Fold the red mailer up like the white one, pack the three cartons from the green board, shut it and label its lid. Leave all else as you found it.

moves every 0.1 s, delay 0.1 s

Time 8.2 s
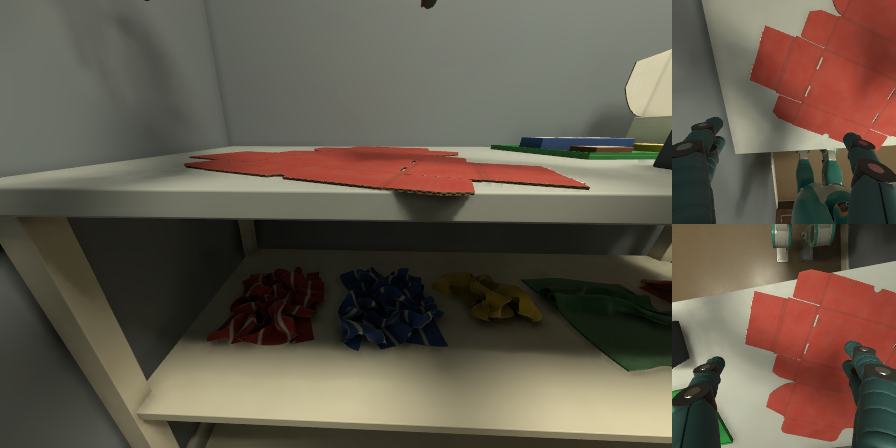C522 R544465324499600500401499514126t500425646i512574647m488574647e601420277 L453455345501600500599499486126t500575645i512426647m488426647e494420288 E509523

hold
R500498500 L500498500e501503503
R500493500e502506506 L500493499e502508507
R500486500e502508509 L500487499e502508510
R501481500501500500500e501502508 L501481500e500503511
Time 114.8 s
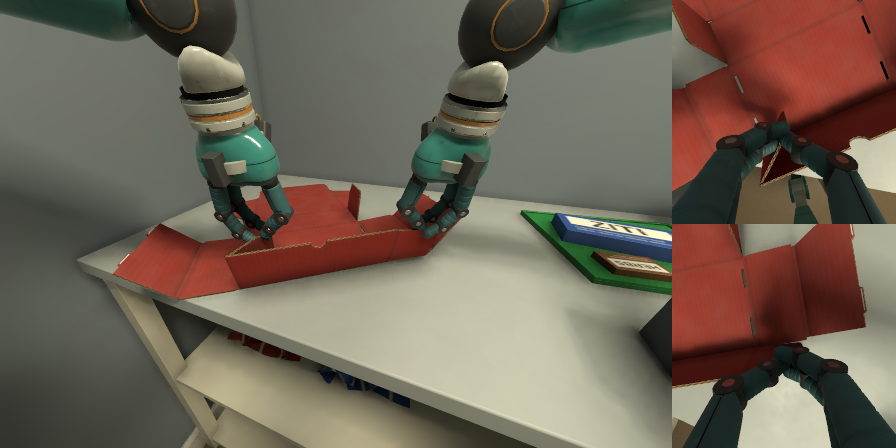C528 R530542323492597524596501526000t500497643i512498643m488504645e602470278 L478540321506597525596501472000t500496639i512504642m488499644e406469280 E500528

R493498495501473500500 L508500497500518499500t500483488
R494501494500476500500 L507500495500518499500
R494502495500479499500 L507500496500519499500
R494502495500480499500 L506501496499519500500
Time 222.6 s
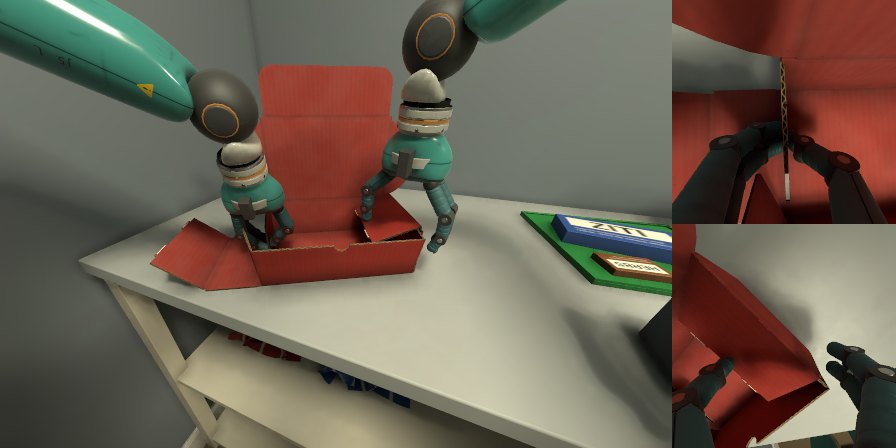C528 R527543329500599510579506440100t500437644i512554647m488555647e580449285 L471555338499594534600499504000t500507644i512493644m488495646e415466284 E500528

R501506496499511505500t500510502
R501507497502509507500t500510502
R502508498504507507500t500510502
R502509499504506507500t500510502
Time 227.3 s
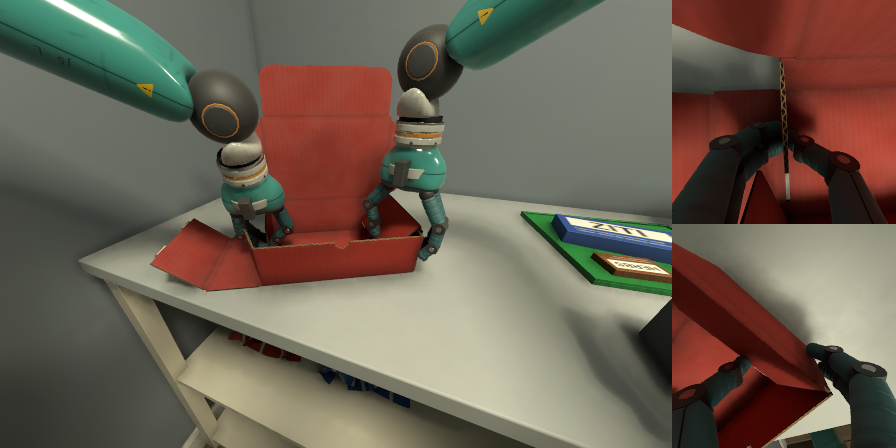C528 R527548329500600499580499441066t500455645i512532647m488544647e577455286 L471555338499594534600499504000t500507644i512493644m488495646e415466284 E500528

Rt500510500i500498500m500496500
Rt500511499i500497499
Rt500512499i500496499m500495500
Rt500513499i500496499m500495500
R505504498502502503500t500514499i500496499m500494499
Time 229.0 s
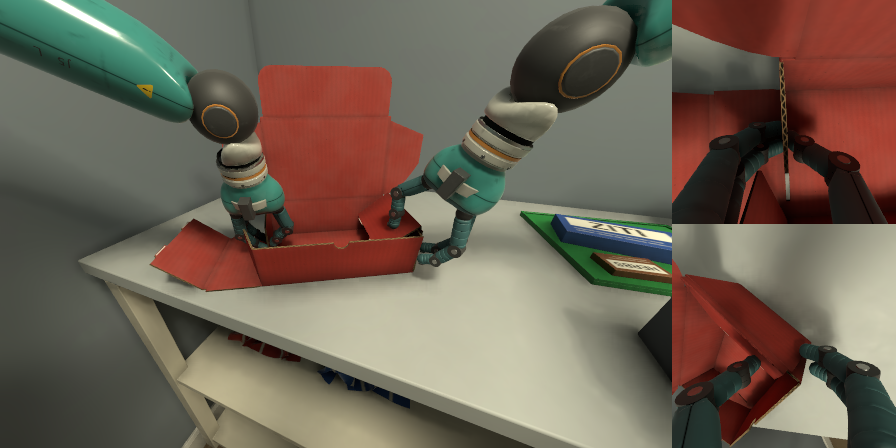C528 R531545325469590531564544436046t500467645i512524646m488535646e600448276 L471555338499594534600499504000t500507644i512493644m488495646e415466284 E500528

R500501501
Rt500506500i500497500m500498500
Ri500496500m500497500
Rt500505499i500495499
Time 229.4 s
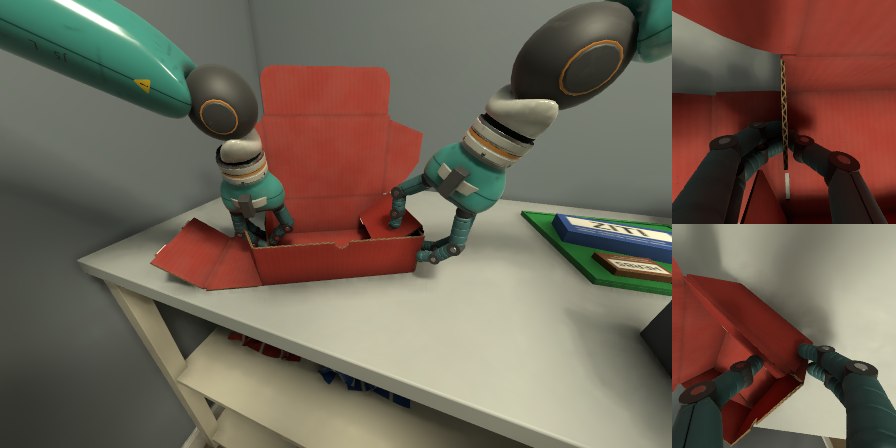C528 R531545325470590531564544436042t500469645i512523646m488532646e601448276 L471554339499594535600499505000t500507644i512492645m488494646e415465283 E500528

R500502500500500500500t500505499i500494499m500497500
R501502499501501502500t500506499
R502502497503503504500
R501502497503503504500
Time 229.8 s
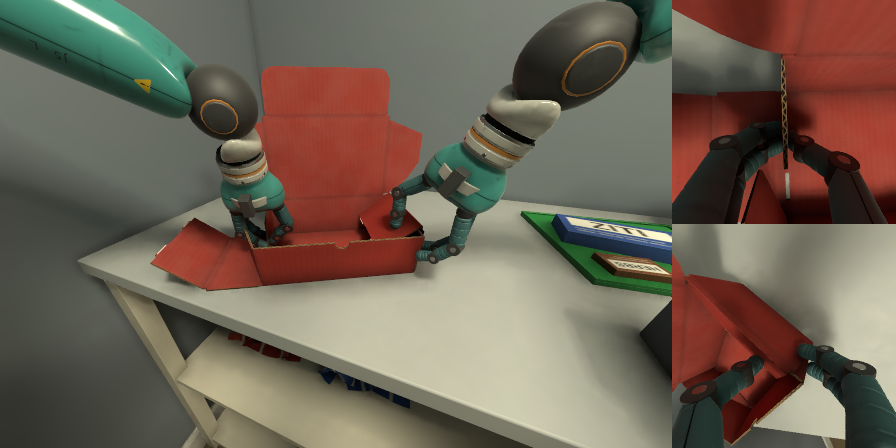C528 R531545325468589533562546436040t500470645i512522646m488531646e603449275 L471554339499594535600499504000t500507644i512492645m488494646e415465283 E500528

hold
hold
hold
hold
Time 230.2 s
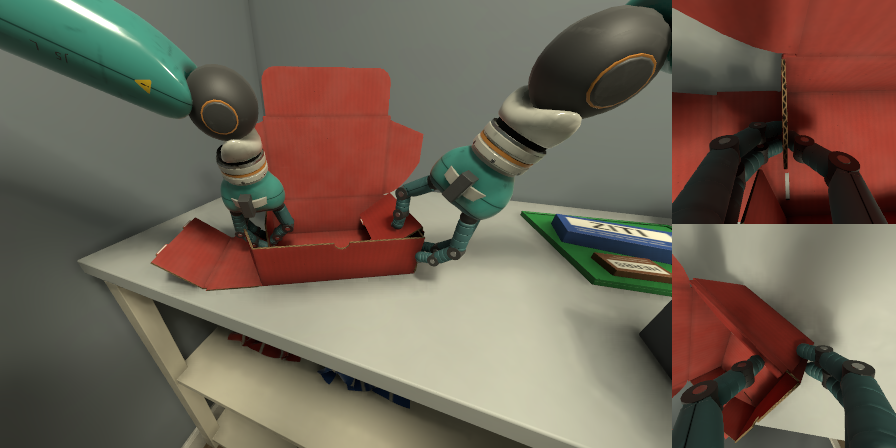C528 R531545325467587536560549436039t500470645i512522646m488530646e604450274 L471554339499594535600499504000t500507644i512493645m488494646e415466283 E500528

Rt500487500i500512500m500503500
Rt500469499i500516500m500504500
Rt500469498i500516499m500505500
Rt500469495i500511499m500501500
Rt500473492i500501500m500499500
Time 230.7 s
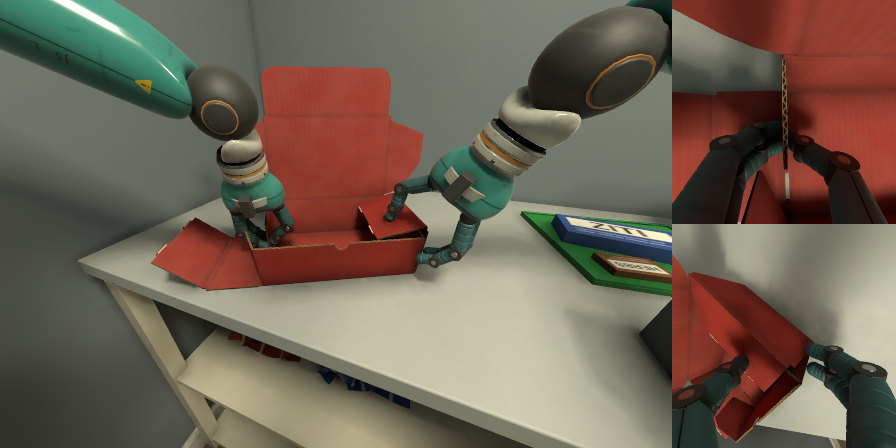C528 R531545324467587535560549436070t500447645i512534646m488533646e604450274 L471554339499594535600499504000t500507644i512493645m488494646e415466283 E500528

Rt500481495i500496501
Rt500497501i500494501m500497500
Rt500520509i500494500m500496500
Rt500527509i500491500m500498500
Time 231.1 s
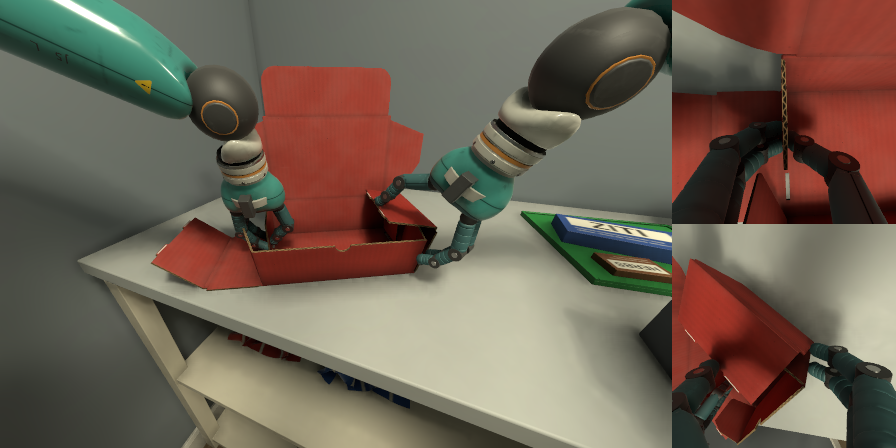C528 R531545325467587536560549436093t500424640i512535647m488533646e604450274 L471554339499594535600499504000t500507644i512493645m488494646e415466283 E500528

Rt500534505i500489499
Rt500541501i500487499 Li500524488m500525485
Rt500540498i500485497
Rt500538496i500483496m500496499
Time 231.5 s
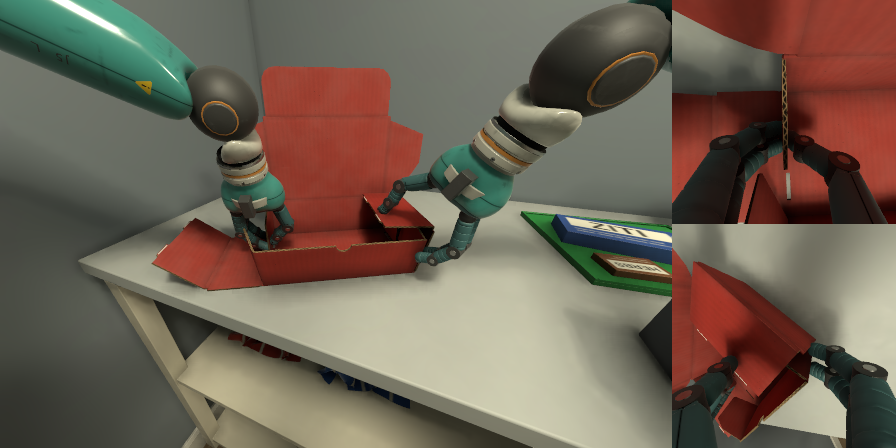C528 R531544325465586536559550437071t500446647i512534647m488534647e604450274 L471554339499594535600499504000t500507644i512493645m488494646e415466283 E500528

R503506501t500526494i500483495m500497499
R500504503500499499500
R499503505500498500500
R498503505500498500500
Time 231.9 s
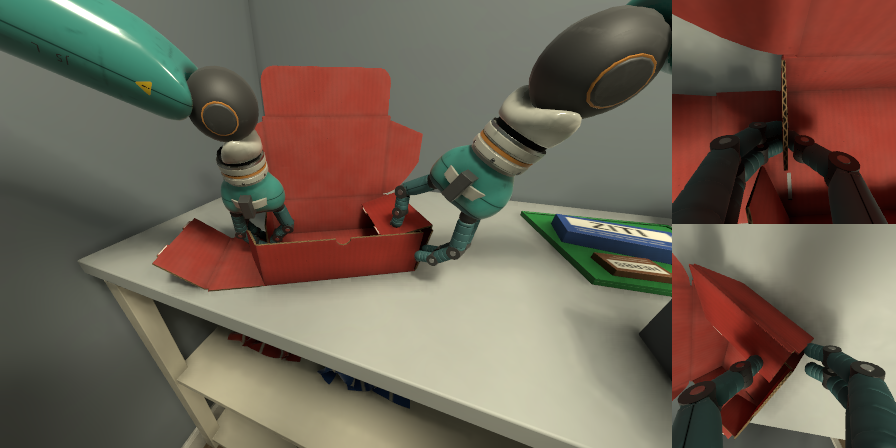C528 R531545325466587536560550437043t500469644i512530646m488530646e604450274 L471554339499594535600499504000t500507644i512493645m488494646e415466283 E500528

R497502505500498500500t500470499i500503501m500502501
R497502505500498500500i500505502
R498502506500498500500t500469499i500512503e492496504
R498501506499498499500t500473494i500511502e492496504
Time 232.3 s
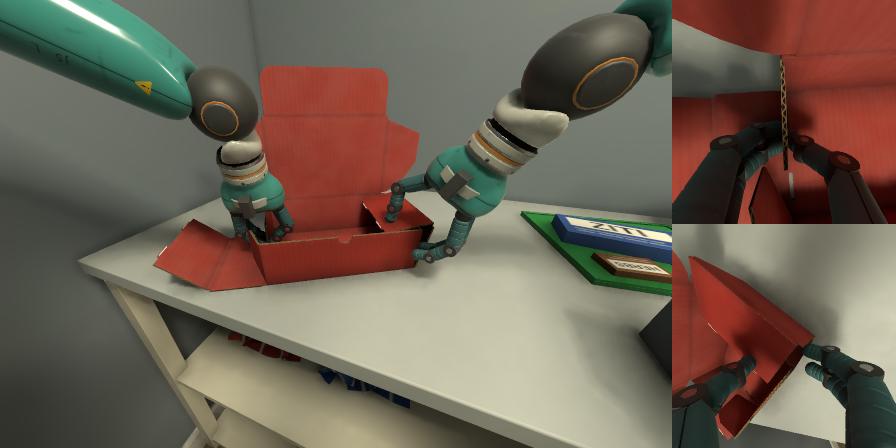C528 R530545327465587535561550439068t500447644i512532647m488532646e602449275 L471554339499594535600499505000t500507644i512492645m488494646e415466283 E500528

R498501504499498499500t500481496i500506500e494498503
R499501503t500493501i500500499
Rt500511504i500494498m500499499
Rt500518506i500493499m500498499
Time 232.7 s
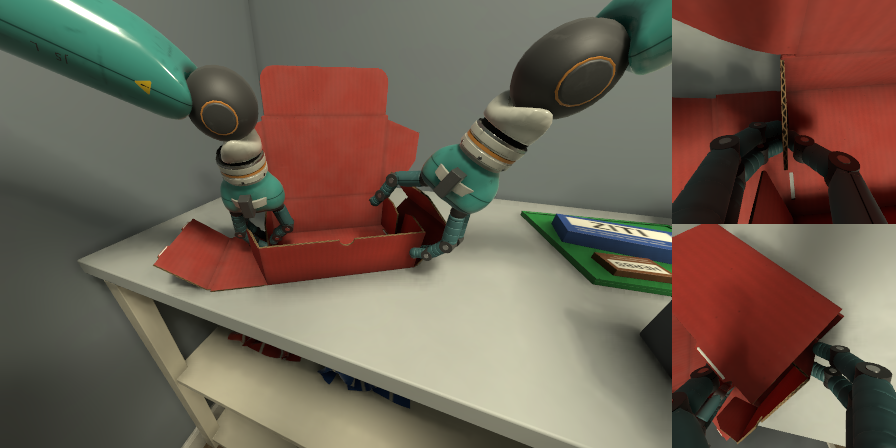C528 R530545329465587534563549440091t500428641i512539647m488533647e600448276 L471554339499594535600499505000t500507644i512492645m488494646e415466283 E500528

Rt500516504i500488498
Ri500485497m500498499
R500499497499501499500i500482497m500499500
R502495492497502498500t500502500i500482497m500500501 Lt500471481i500525487
